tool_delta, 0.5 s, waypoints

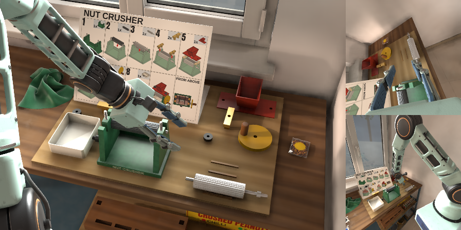R 7 766 722, 64 76 10, -25 33 -91, 56. Base. Camera 948, 0 70 72, 100 0 0

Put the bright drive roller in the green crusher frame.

R545549643477507483500 B500500500
